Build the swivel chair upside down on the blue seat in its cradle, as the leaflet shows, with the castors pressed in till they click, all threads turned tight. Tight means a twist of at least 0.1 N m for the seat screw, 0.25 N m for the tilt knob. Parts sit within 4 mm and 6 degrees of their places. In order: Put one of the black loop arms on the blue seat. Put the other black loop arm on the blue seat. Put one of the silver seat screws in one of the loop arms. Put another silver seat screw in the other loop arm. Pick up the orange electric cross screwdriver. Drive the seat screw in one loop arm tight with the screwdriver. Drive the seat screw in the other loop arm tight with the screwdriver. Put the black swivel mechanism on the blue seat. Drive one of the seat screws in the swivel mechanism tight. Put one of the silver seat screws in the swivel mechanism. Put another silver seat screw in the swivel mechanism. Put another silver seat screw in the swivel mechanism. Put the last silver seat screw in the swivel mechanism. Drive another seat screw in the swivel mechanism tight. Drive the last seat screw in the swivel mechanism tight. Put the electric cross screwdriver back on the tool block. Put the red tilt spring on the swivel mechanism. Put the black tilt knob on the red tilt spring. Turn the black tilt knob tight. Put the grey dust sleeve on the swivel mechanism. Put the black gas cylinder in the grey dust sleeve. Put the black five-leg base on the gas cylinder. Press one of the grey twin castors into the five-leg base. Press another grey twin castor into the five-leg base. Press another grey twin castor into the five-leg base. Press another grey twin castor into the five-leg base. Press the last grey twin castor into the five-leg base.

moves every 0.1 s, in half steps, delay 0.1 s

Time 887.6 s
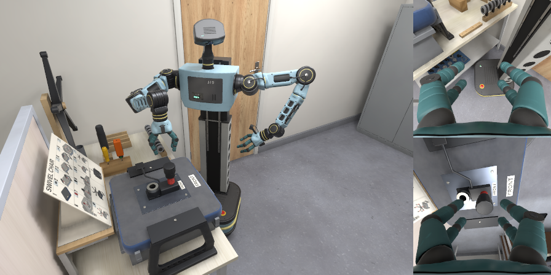C531 R451639466504599485595501532060t519462631i519538631m481538631r481462631e406613532 L549689539425560527534500594059t519538631i519463631m481463631r481537631e623591548

R455450597476500490500e389472588
R459452591478500489500e407480588
R470466566485498493500
hold
R493494515
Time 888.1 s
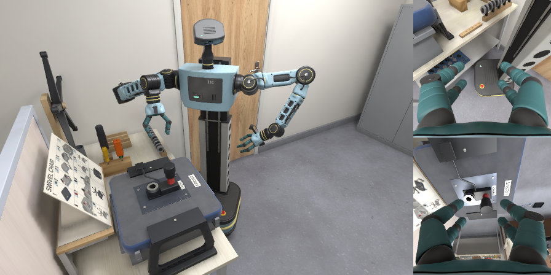C531 R444631481510595470595501532060t519462631i519538631m481538631r481462631e389610546 L549689539425560527534500594059t519538631i519463631m481463631r481537631e623591548

hold
R499498503502500499500
hold
R500498504
R505500504499500494500
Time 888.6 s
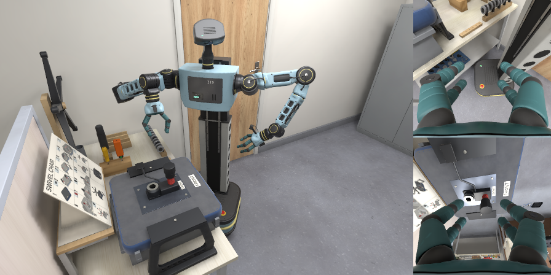C531 R444631481510595471595500532060t519462631i519538631m481538631r481462631e389609547 L549689539425560527534500594059t519538631i519463631m481463631r481537631e623591548

R516502505499498487500
R532504508498494476500e492508511
R547500511496492463500e487508518
R561496516495490450500e481514528
R571484521495492437500e475518539
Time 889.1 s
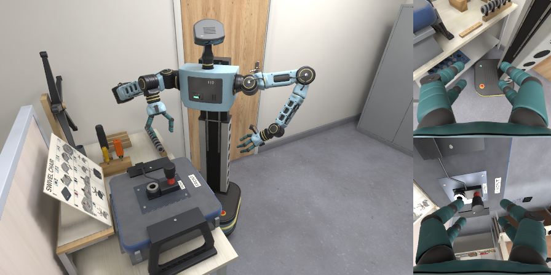C531 R453631483532590470591480536060t519462631i519538631m481538631r481462631e387611549 L549689539425560527534500594059t519538631i519463631m481463631r481537631e623591548

R580470525495494425500e474520544
R583452527496498413500e472524552
R580428529496502402500e471524559
R569404526496510393500e470522566
R546384518499522386500e470518574
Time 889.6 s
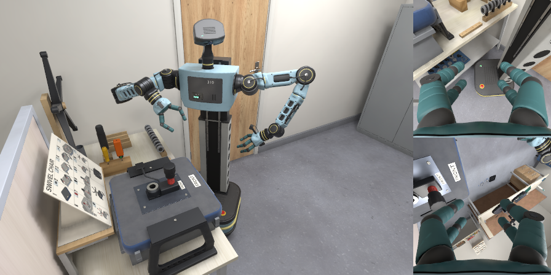C531 R469620487574559468567436537060t519462631i519538631m481538631r481462631e381615559 L549689538425560527534500594059t519538631i519463631m481463631r481537631e623591548

R515368506504534382500e473518576
R476362490510544376500e473510583
R435368474514556376500e476508586
R392384457521570377500e479502587
R352410446529582379500e485502581
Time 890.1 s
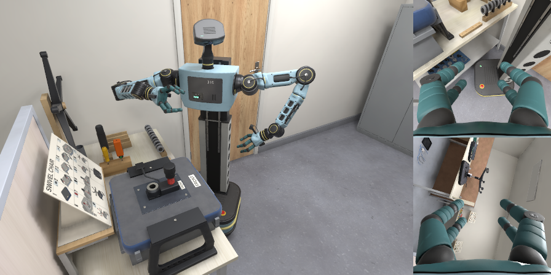C531 R461589483577486437497402518060t519462631i519538631m481538631r481462631e376616576 L549689539425560527534500594059t519538631i519463631m481463631r481537631e623591548

R323442444539588383500e492506568
R316476451549586393500e498512551
R325510459556578406500e502520533
R342538470563566420500e504526520
R356564483568556429500e508532511
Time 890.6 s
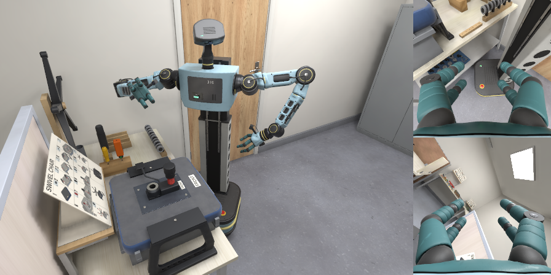C531 R428585473522479405442419504060t519462631i519538631m481538631r481462631e375618587 L549689539425560527534500594059t519538631i519463631m481463631r481537631e623592548

R367584498574546435500e508536514
R378604514578538439500e509536516
R393614534580530442500e509534520
R412616552579522445500e509530525
R437608569577512449500e509526525
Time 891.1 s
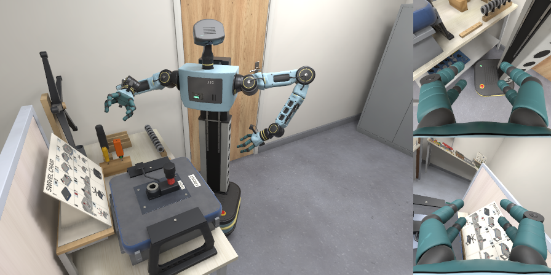C531 R402609477498533406411457487060t519462631i519538631m481538631r481462631e376624591 L549689539425560527534500594059t519538631i519463631m481463631r481537631e623592548

R459594579571502454500e509520525
R479576582562496459500e507516526
R491558580553490464500e505508522
R501542572543488470500e504504520
R505528563534488475500e502500517
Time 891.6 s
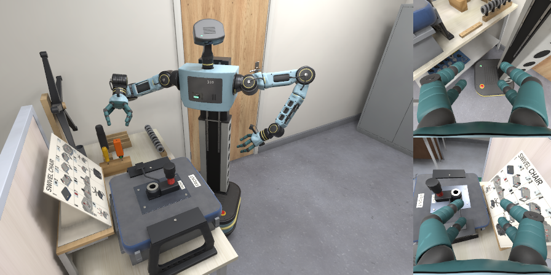C531 R398623491513564424404488474060t519462631i519538631m481538631r481462631e378628597 L549689539425560527534500594059t519538631i519463631m481463631r481537631e623592548

R507516551526490481500e501498513
R506510536518492488500e499496507
R503504521e499496503
Re499496503
hold
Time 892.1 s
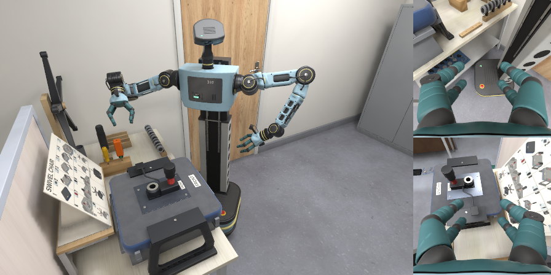C531 R399625498522571433405500468060t519462631i519538631m481538631r481462631e379629598 L549689539425560527534500594059t519538631i519463631m481463631r481537631e623592548

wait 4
R501500502
R503500501
hold
R501500502
hold
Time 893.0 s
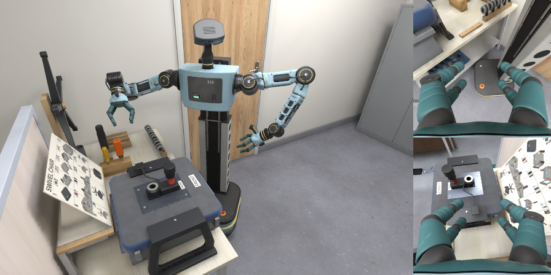C531 R399626498523571433405500468060t519462631i519538631m481538631r481462631e378628599 L549689539425560527534500594059t519538631i519463631m481463631r481537631e623592548

hold
R488504520496502497500t499492500i500508500m500508500r500492500
R476510540491506496500t499489500i500511500m500511500r500489500
R457520567485512494500
R442528589482518496500
R430534605479522495500
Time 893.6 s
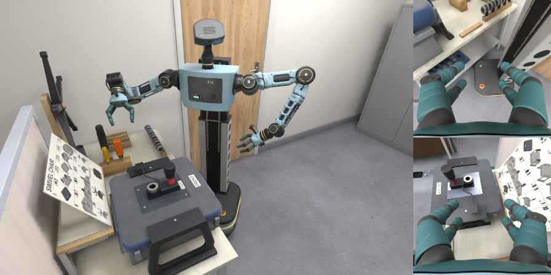C531 R395627504522566428404500471080t518452631i519548631m481547631r481452631e387642604 L549689538425560527534500594059t519538631i519463631m481463631r481537631e623592548

R426538611479524495500
R431536604482522496500
R440532590486520499500
R453526569488514500500
R468518550493510499500
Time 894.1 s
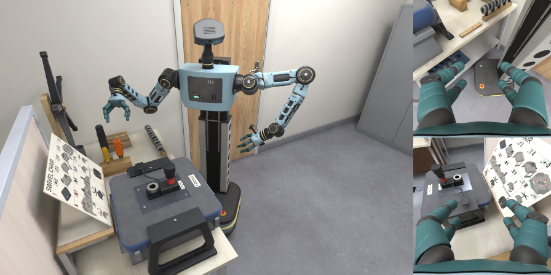C531 R381634524512554417401500486082t518451631i519549631m481549631r481451631e408658614 L549689539425560527534500594059t519538631i519463631m481463631r481537631e623592548

R481510528496506500500
hold
hold
hold
hold
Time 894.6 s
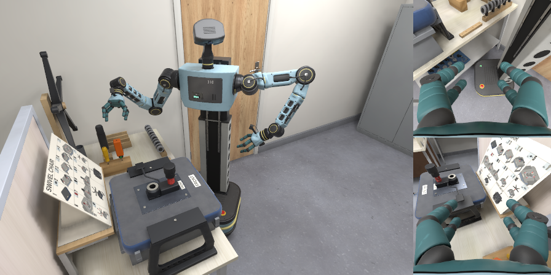C531 R378635529509552415401500489082t518451631i519549631m481549631r481451631e411660615 L549689539425560527534500594059t519538631i519463631m481463631r481537631e623592548

hold
R501502502
R501508502e499506503 L500508500e499506498
R501520502e499520503 L500520500e499520498
R500536500e498536501 L501538502e500538500
R498552501e503550501 L501552502e501552497
R498564501e507558501 L501564502e502562495
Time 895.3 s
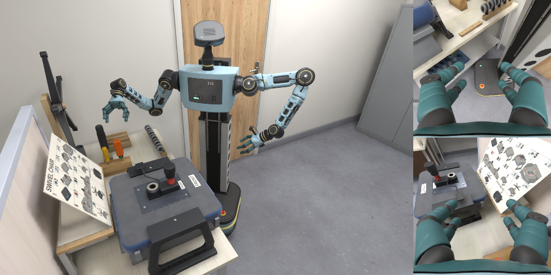C531 R378641529509552415401500489082t518451631i519549631m481549631r481451631e411665615 L549694539425560527534500594059t519538631i519463631m481463631r481537631e623597548

R500566500e507558501 L500564500e502564495
R501560502e505556502 L500560500e501560497
R501556502e501554502 L500556500e500554500
R501554502e500556500 L501556502e500556500
R500554500e497556499 L501554502e500554500
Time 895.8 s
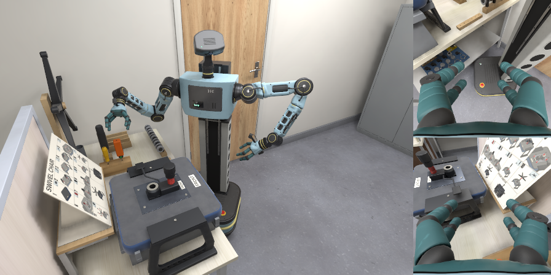C531 R378652529509552415401500489082t518451631i519549631m481549631r481451631e412677616 L549706539425560527534500594059t519538631i519463631m481463631r481537631e623609547

R500554500e499556498 L500554500e500554500
R500554500e499554498 L500554500e500554500
R499554503e500554500 L500552500e500554500
R499546503e493552499 L500546500e500548504
R499532503e490542499 L498532501e499536507
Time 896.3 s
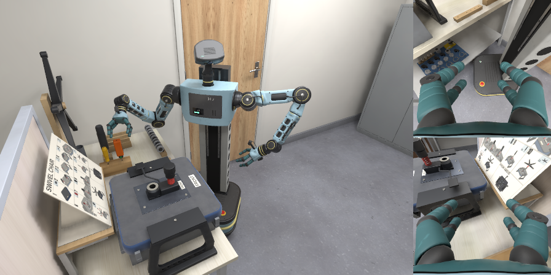C531 R378664529509552415401500489082t518451631i519549631m481549631r481451631e412688616 L549717539425560527534500594059t519538631i519463631m481463631r481537631e623620547

R500516500
hold
L501502502
hold
hold
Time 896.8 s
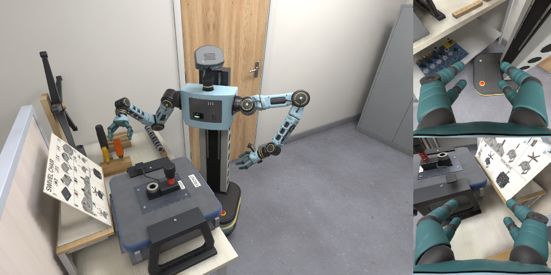C531 R378666529509552415401500489082t518451631i519549631m481549631r481451631e411691615 L549720539425560527534500594059t519538631i519463631m481463631r481537631e623622548

hold
R493502520499504498500
R484504541497508499500
R470506571496514500500
R461506595493518499500
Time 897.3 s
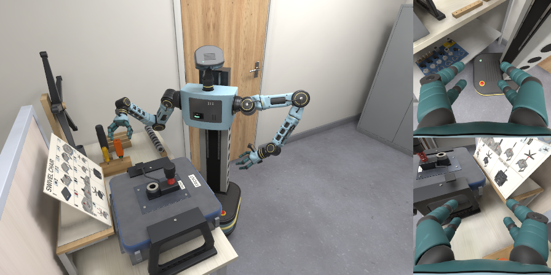C531 R375667534506551414400500493082t518451631i519549631m481549631r481451631e414692617 L549720539425560527534500594059t519538631i519463631m481463631r481537631e623622548

R452508615493522499500
R446510626493524499500
R441512630491528500500
R440514631491528500500
R437518630491530500500
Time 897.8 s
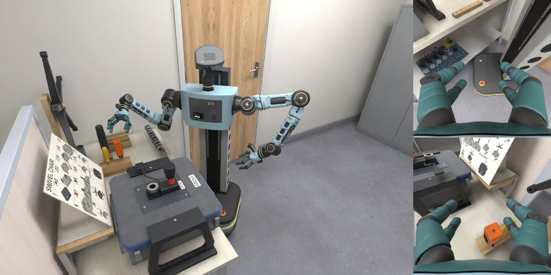C531 R363669562489544411401500512082t518451631i519549631m481549631r481451631e425694621 L549720539425560527534500594059t519538631i519463631m481463631r481537631e623622548

R434522630492532502500
R430526627492534502500
R426530623492536502500
R420538617492538502500
R416546610491540505500
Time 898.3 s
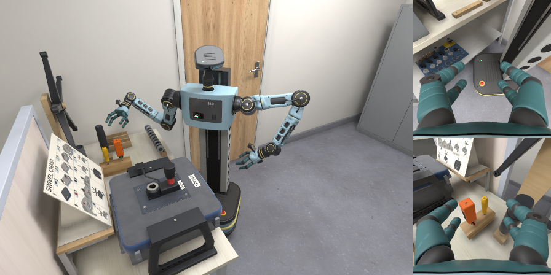C531 R348675587468538413406501535082t518451631i519549631m481549631r481451631e429694623 L549720539425560527534500594059t519538631i519463631m481463631r481537631e623622548

R411556596491544505500
R405568581494548506500
R401580561496550505500
R398588542496552505500
R397596520496552505500
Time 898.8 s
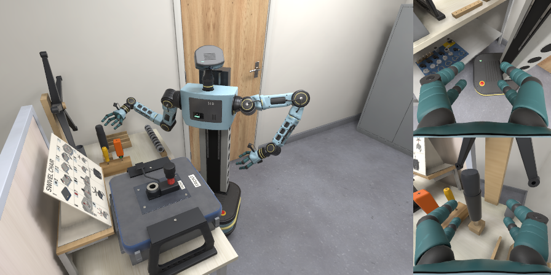C531 R329687601443533424420500560082t518451631i519549631m481549631r481451631e428696619 L549720539425560527534500594059t519538631i519463631m481463631r481537631e623622548

R397600499497552504500
R398602481497550504500
R400600468499550503500
R403596460499548503500
R405588456501546502500
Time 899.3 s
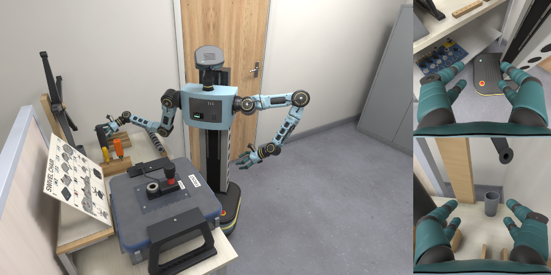C531 R308707598421529447444501583082t518451631i519549631m481549631r481451631e424700606 L549720539425560527534500594059t519538631i519463631m481463631r481537631e623622548

R415572458501540502500
R427556462501534502500
R446538472501526502500
R464526481501518502500
R481512490
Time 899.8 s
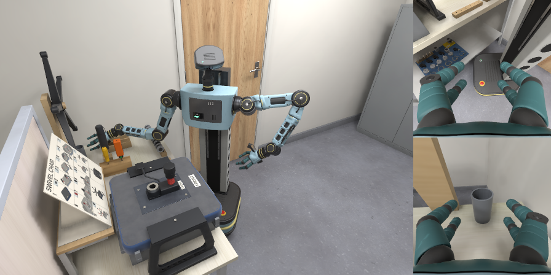C531 R293719592410528466464500593082t518451631i519549631m481549631r481451631e417699595 L549720539425560527534500594059t519538631i519463631m481463631r481537631e623622548

R490506494
hold
hold
hold
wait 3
R483512493
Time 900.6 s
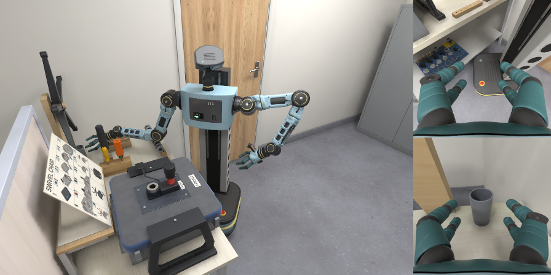C531 R292720591410528467466500594082t518451631i519549631m481549631r481451631e416699594 L549720539425560527534500594059t519538631i519463631m481463631r481537631e623622548

R466524484
R452530479
R450530479
R455526484
R460522485
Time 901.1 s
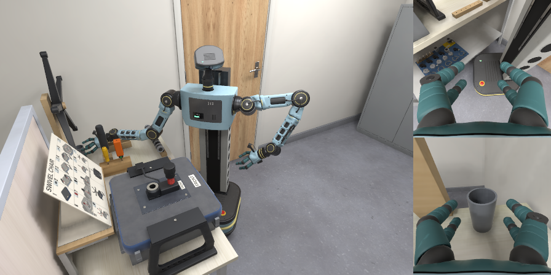C531 R283725588410528467465500594082t518451631i519549631m481549631r481451631e407694593 L549720539425560527534500594059t519538631i519463631m481463631r481537631e623622548

R468518488
R475514491
R484510495
hold
hold
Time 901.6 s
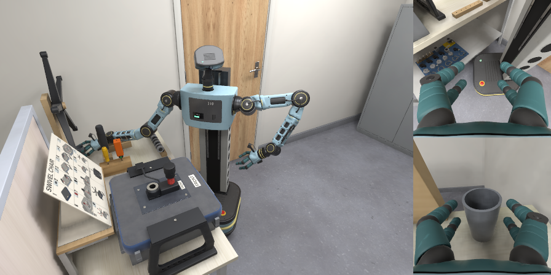C531 R279728586410528467466500594082t518451631i519549631m481549631r481451631e400690592 L549720539425560527534500594059t519538631i519463631m481463631r481537631e623622548

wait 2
Rt500507500i500494500m500493500r500507500
Rt500513500i500488500m500487500r500513500
Rt500513500i500488500r500513500
Rt500513500i500488500m500488500r500512500
Rt500512500i500488500m500488500r500512500
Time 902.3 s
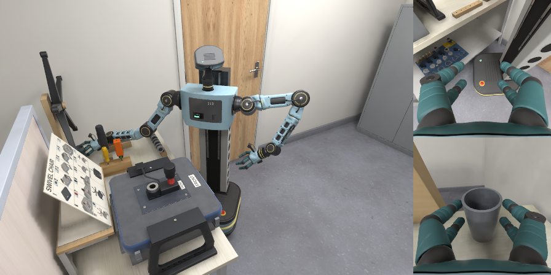C531 R279728586410528467466500594057t518465631i519537631m481537631r481463631e400690592 L549720539425560527534500594059t519538631i519463631m481463631r481537631e623622548

Rt500500501i500492500m500500501r500511500
Rt500507499i500488498m500487498r500510498
Rt500516497i500475494m500474494r500522495
Rt500523493i500465489m500464488r500532489
Rt500522494m500465489
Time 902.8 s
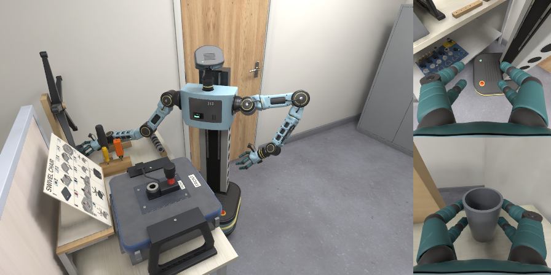C531 R279728586410528467466500594052t518467631i519535631m481535631r481467631e400690592 L549720539425560527534500594059t519538631i519463631m481463631r481537631e623622548

hold
Rr500531490
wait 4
R499500498
hold
hold
hold
R500488500
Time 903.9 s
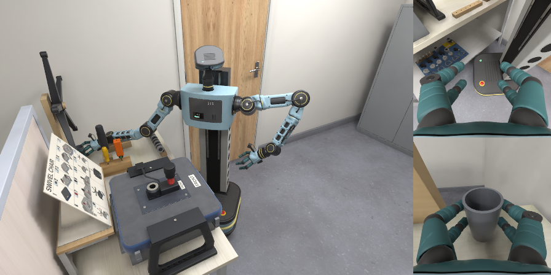C531 R279728586410528467466500594052t518467631i519535631m481535631r481468631e400690592 L549720539425560527534500594059t519538631i519463631m481463631r481537631e623622548

R500476500
R501460502
R506446503500496500500
R522428511500490500500
R541414521500482500500
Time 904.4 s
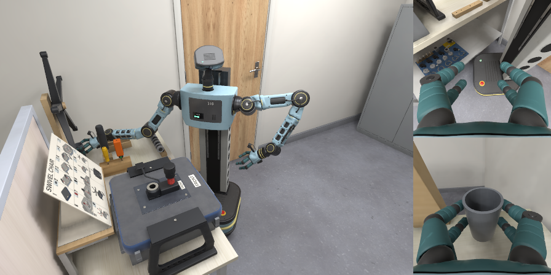C531 R279720586411529465464500593052t518467631i519535631m481535631r481468631e403692594 L549720539425560527534500594059t519538631i519463631m481463631r481537631e623622548

R569414531500478500500
R591418541500476500500
R608430548500476500500e574532544
R616440553500478500500
R618450554500480500500
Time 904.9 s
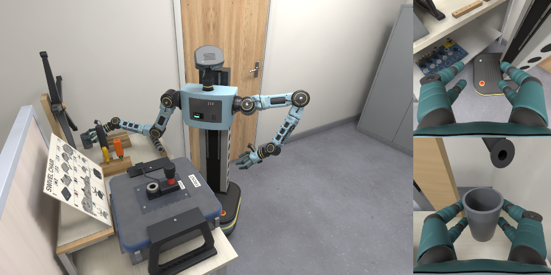C531 R297705594417529453451500587052t518467631i519535631m481535631r481468631e417698602 L549720539425560527534500594059t519538631i519463631m481463631r481537631e623622548

R615458551500482500500 L500500500
R603466546498484501500
R587474539498486501500
R564480529498488501500
R543488520
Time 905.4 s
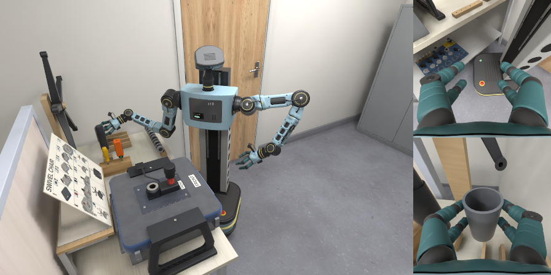C531 R318698603422529445442500582052t518467631i519535631m481535631r481468631e430701609 L549720539425560527534500594059t519538631i519463631m481463631r481537631e623623548

R525494512
hold
R504498503500498500500
R501500502
hold
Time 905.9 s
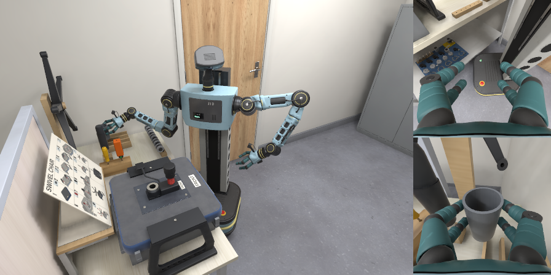C531 R321697604423529443441500580052t518467631i519535631m481535631r481468631e432701610 L549720539425560527534500594059t519538631i519463631m481463631r481537631e623623548

hold
B499503501
B495513505
B489527511
B483540515
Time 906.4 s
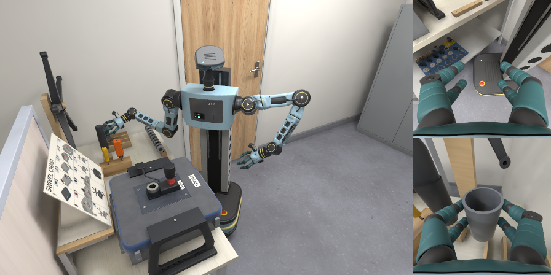C531 R325698602424530442439501579052t518467631i519535631m481535631r481468631e437701609 L554720540425561526533500594059t519538631i519463631m481463631r481537631e629623551

B479549519
B477554521
B477554521
B479550519
B482542516
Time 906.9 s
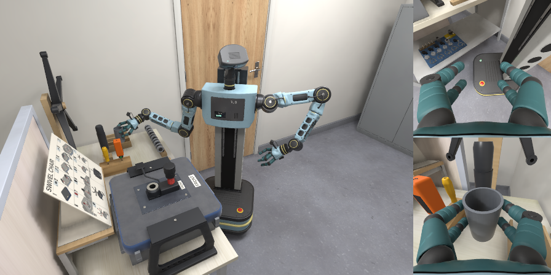C531 R356697593429529436434500575052t518467631i519535631m481535631r481468631e465701609 L589720548423560520526501597059t519538631i519463631m481463631r481537631e661623564

B487531512
B493517507
hold
hold
hold
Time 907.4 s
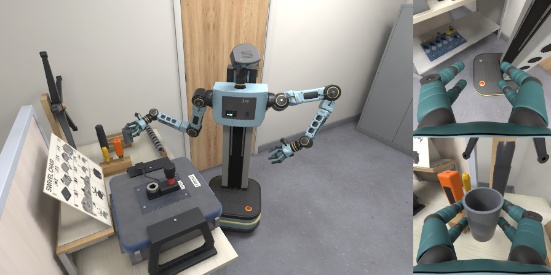C531 R364697591430529435432500573052t518467631i519535631m481535631r481468631e474701609 L598720551422560519524500597059t519538631i519463631m481463631r481537631e671622569

hold
hold
hold
hold
hold
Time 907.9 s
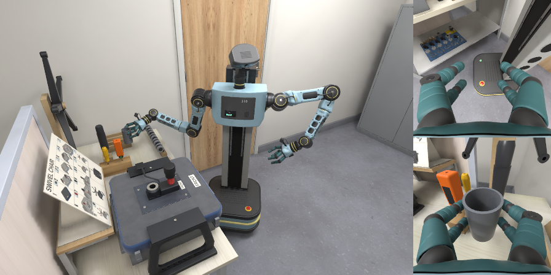C531 R364697591430529435432500573052t518467631i519535631m481535631r481468631e474701609 L599720551422560519524500597059t519538631i519463631m481463631r481537631e671623569

R510492485500496500500
R521484468500492500500
R536472441500486500500
R550464420500480500500
R561454403500476500500
